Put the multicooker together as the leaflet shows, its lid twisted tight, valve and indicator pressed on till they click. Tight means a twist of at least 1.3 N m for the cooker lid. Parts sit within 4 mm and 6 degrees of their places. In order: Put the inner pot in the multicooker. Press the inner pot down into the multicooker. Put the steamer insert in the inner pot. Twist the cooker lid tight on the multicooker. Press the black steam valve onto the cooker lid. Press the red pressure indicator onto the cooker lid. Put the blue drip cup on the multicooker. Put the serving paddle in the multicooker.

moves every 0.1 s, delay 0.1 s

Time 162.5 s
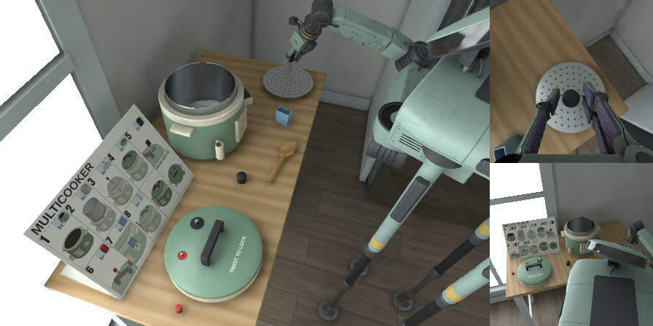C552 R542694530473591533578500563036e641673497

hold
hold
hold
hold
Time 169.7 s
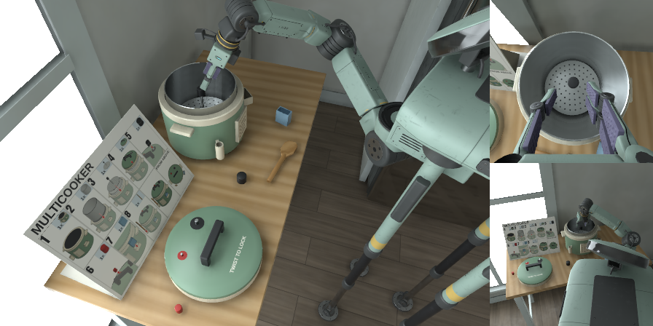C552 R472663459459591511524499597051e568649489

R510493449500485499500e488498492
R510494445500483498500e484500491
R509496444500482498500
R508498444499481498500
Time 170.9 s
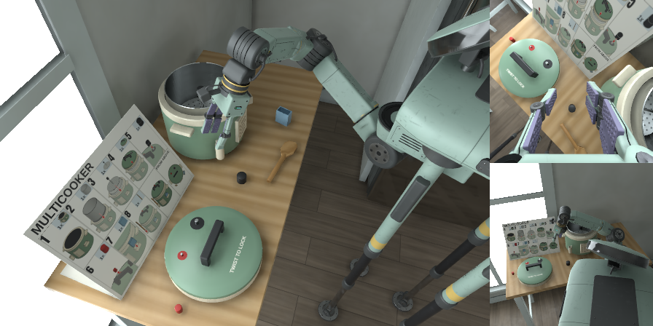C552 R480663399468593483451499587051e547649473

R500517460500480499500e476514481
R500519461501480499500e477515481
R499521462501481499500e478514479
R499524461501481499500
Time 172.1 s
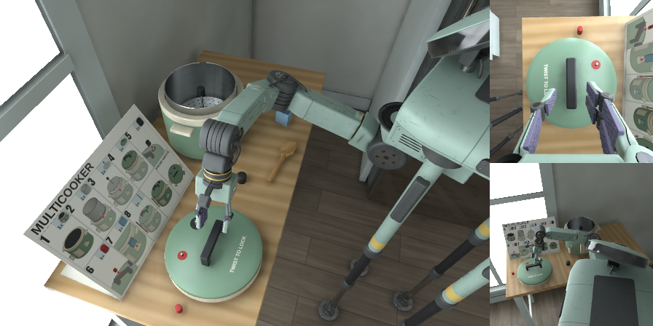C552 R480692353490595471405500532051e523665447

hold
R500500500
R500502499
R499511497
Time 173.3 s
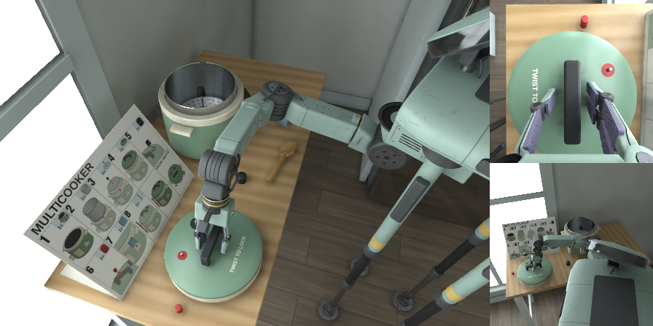C552 R478709348491595471405500531051e521673445

hold
R500500500500500500460
R500500500500500500460
R500500500500500500460
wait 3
R500500500500500500460
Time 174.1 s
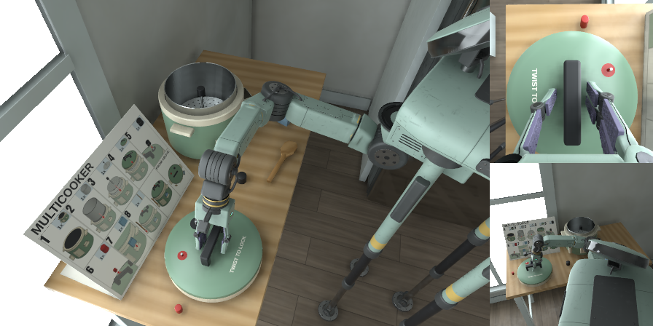C552 R478709348490595470405500531049e521673446

R500500500500500500460
R500500500500500500465
hold
hold
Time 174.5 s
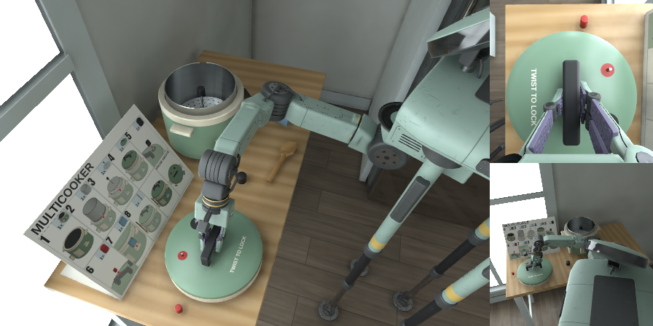C552 R478709348490595470405500532023e521673446

hold
hold
hold
hold
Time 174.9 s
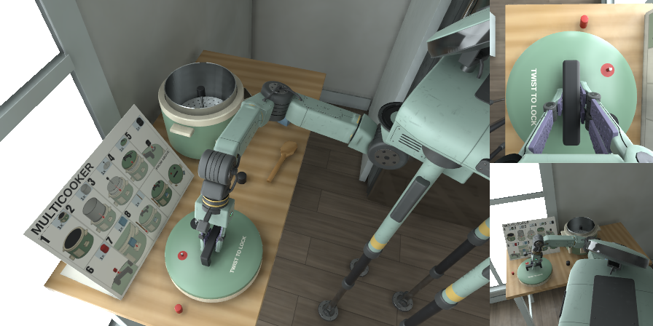C552 R478709348490595470405500532023e521673446

hold
R501493500
R503486499
R508475497500499500500
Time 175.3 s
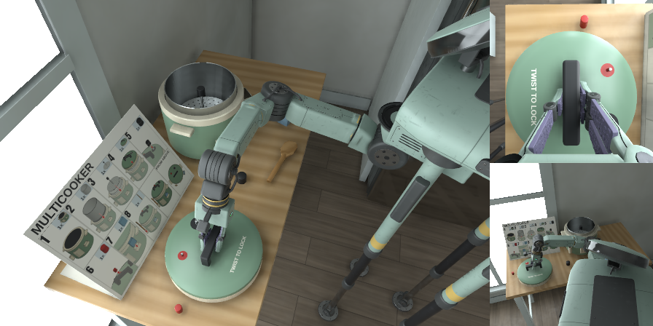C552 R478709348491595471405500531022e521673446

R515468495500498501500e501488496
R521459493500497501500
R525456491500496500500
R527455490500495500500
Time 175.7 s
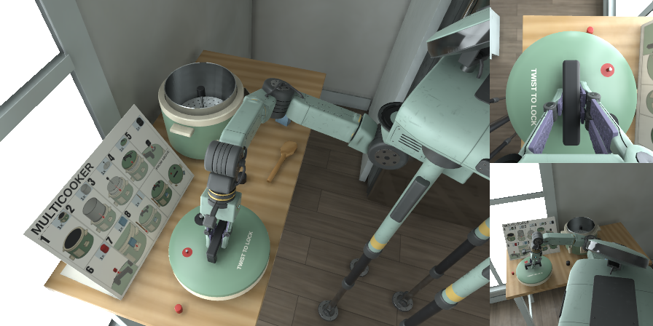C552 R484698346491595471404500529022e521668444

R528456489499495500500
R528456490499495500500
R528457490500494500500
R527460490500493501500
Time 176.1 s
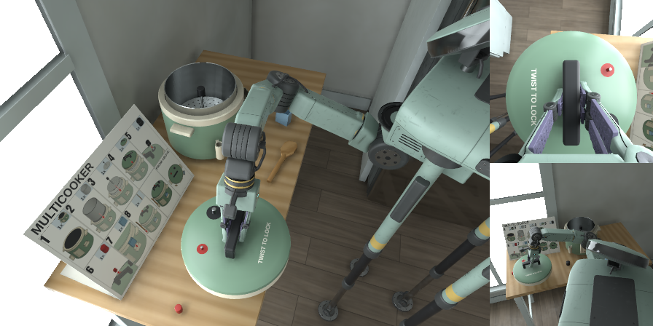C552 R495680342494595470403501522022e523658440

R524464491500493501500
R519472493
R512481496
R506490498
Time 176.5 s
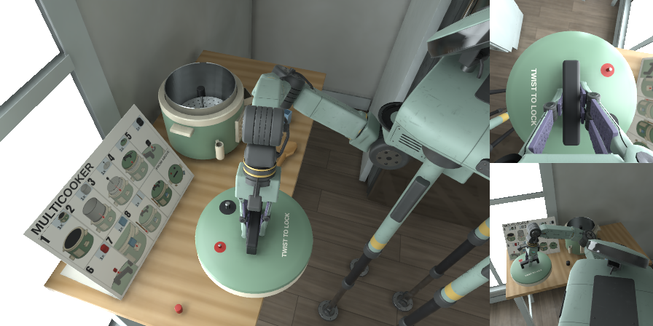C552 R505666338495595470401500514022e525650434

R502495500
R500497501
hold
hold
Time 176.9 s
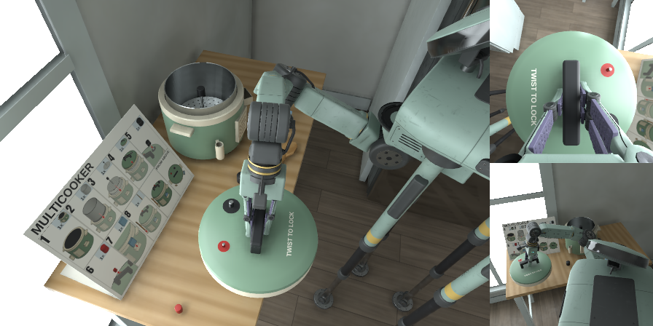C552 R507664337495595470401500514022e525649434

B507497500
B519492500
B534485500
B545480500
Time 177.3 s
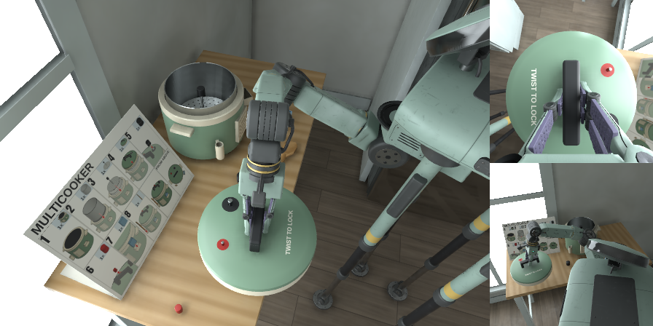C552 R505664340495595470401499514022e524649437

B553477500
B556476499
B555476499
B550478500
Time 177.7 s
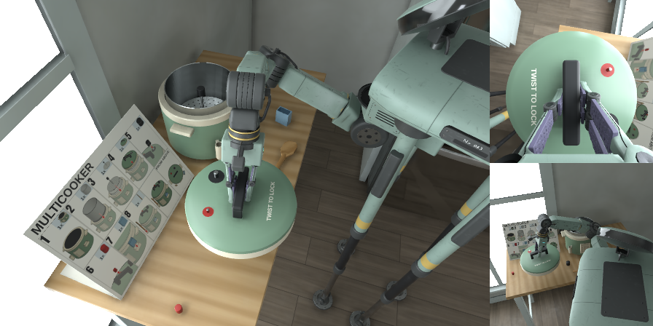C552 R495664361495595470401500514022e514649458

B542481500
B532486500
B518492500
hold
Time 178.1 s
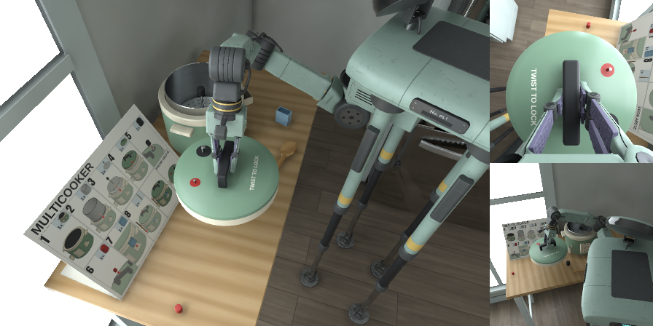C552 R487664380495595469401500514022e506649476

hold
hold
hold
hold
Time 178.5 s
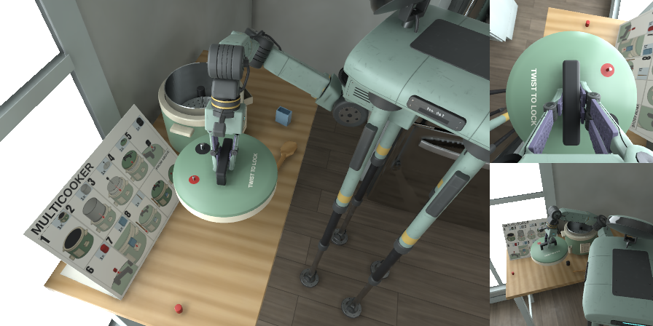C552 R487664381495595470401499514022e505649477

hold
hold
R499489508
R498481516
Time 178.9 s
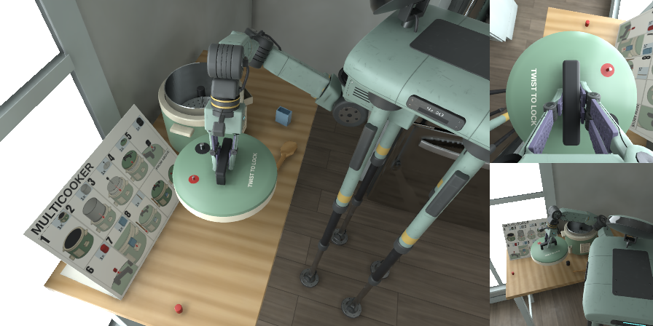C552 R486664381495595470401500514022e505649477

R496471527
R494467535
R492467543
R491471547
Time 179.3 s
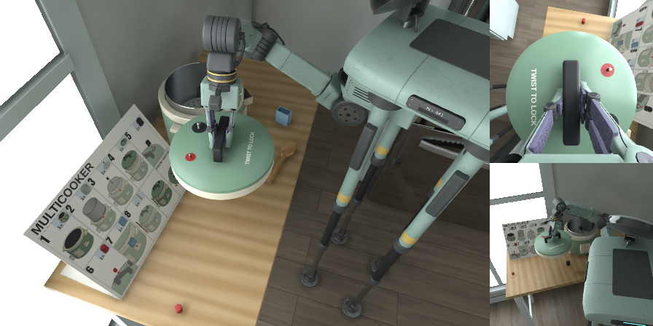C552 R484653393496595470401500514022e508646482

R489477549500501500500
R487481551
R487486551
R487489552500500500500
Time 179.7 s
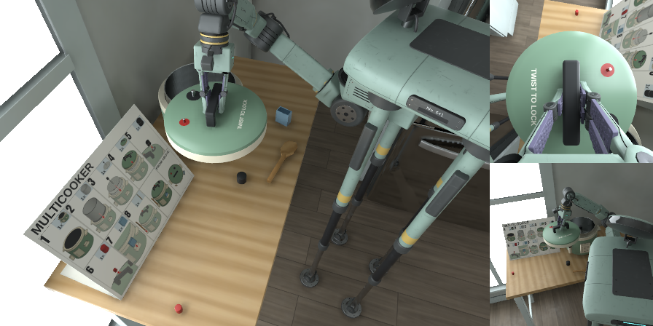C552 R479645414495595469401500514022e513645493

R486492553500498500500e513505526
R485494552500496500500e515501524
R485497552500494500500e518499524
R486500552500492500500e519496522
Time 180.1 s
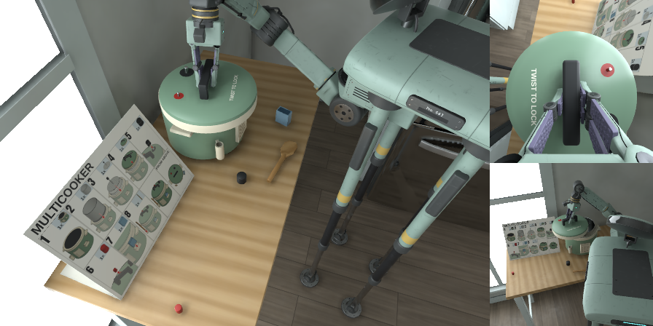C552 R473643435497595469400500510022e518646503

R486503550500489500500e521493519
R486506546500486500500e520490514
R488509537500484501500e515490509
R491511528501484501500e511492505
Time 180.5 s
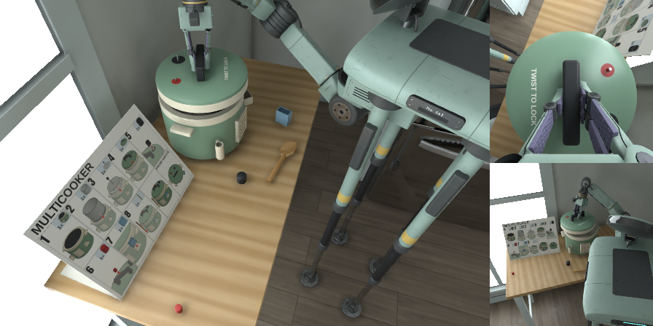C552 R467646456503595468400500491022e525644511

R494511518501487501500e506496503
R496509512500491500500e502500502
R497505506e501501501
R499501503500498500500
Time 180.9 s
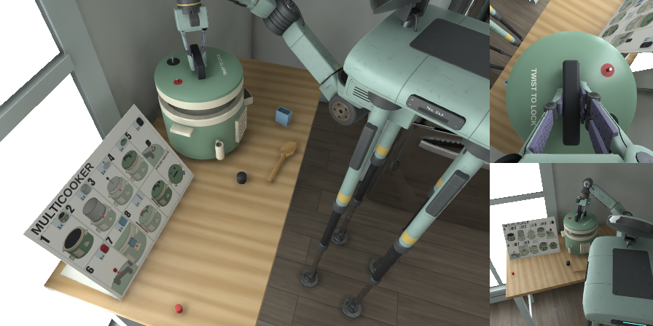C552 R465651463508595469404500473022e528643513

hold
R501497500
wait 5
R501496500
hold
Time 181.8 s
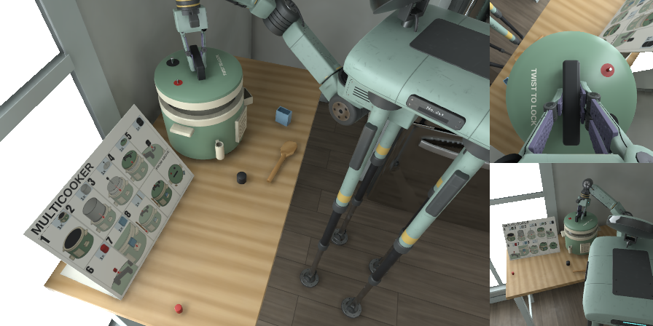C552 R464652463508595469404499472022e528643513

hold
R501497500
hold
R501498500
R501505499501500500500
R501513499
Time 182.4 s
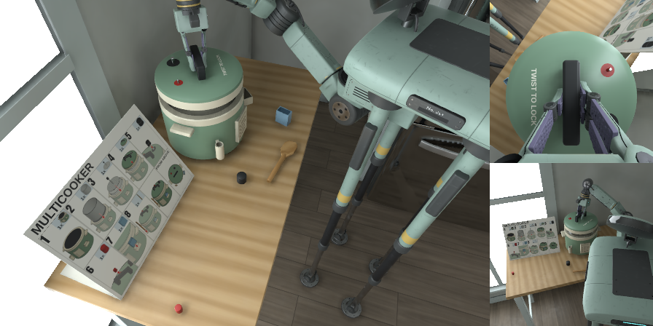C552 R465652463508595469404499472022e528643513

R500515500501500499500
R500511501
R501508500
R501507500
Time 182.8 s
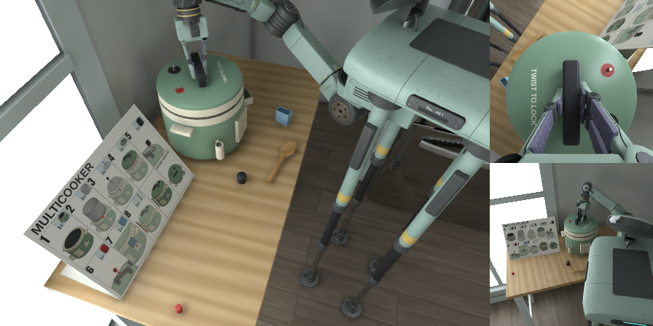C552 R464658463509595470404500472022e528646516

R500503500
R501500500
hold
hold
R501501500500508500500
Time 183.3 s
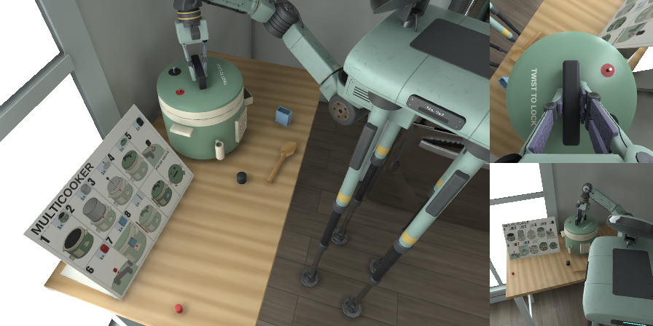C552 R464660463509595470404500473022e528647517

R501502500500516500500
R501503500500521500500
R501503500500520500500
R501504500500521500500
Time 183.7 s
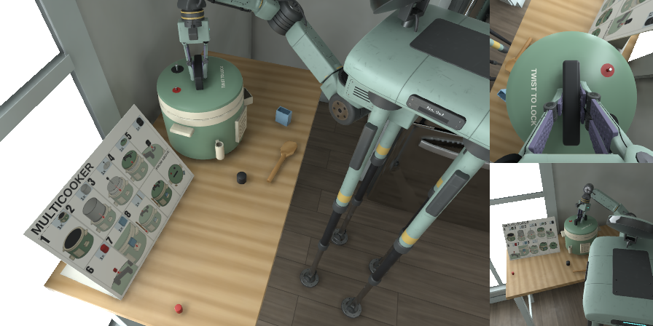C552 R464660463502595469400500494022e532646519

R501504500500521500500
R501504500500522500500e511501509
R501503500500522500500e509503508
R501503500500523499500e508503507
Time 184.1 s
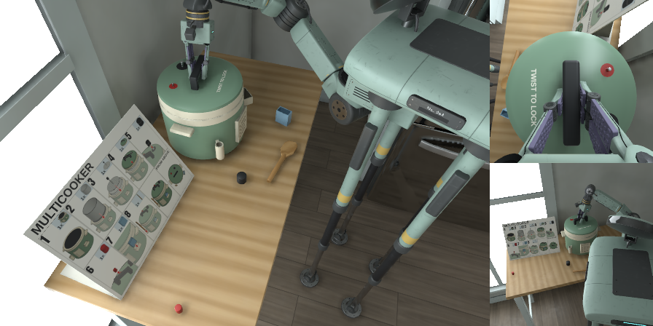C552 R464660463493595470402500522022e536645522

R501503500500523499500e505506507
R501503501500516499500
hold
hold
